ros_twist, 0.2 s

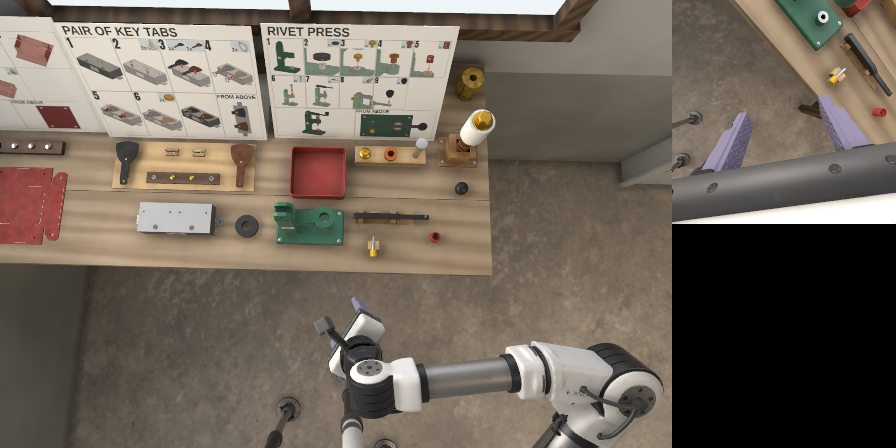R 227 412 211, 5 43 -90, 83 48 28, 71. Camera 230 450 1066, 8 16 -98, 89 -45 -1

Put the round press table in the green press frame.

twist: {linear: {x: -0.131, y: 0.175, z: -0.102}, angular: {x: 0.22, y: 0.21, z: -0.44}}
gripper: {position: 0.071}
